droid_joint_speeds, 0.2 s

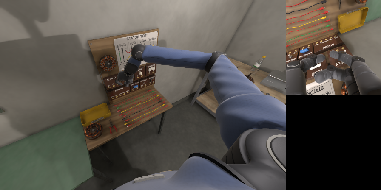R joints 79 43 -79 115 -67 -32 71, 828 -92 390, 55 26 -79, 6 94 35, 0, tips 0 -36 170, 15 -2 169, -15 -25 119. Torso joints 933. Base. Head -20 45. Camera 134 -35 931, 66 -23 -72, -34 -94 0

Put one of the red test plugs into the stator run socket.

[-0.25, 0.14, 0.18, 0.13, 0.03, -0.34, 0.00, 1.00, 0.000, 0.000, 0.000, 0.000, 0.000, 0.000, 0.000, 0.000, 0.000, 0.005, 0.000, 0.000, 0.00, 0.00, 0.00]
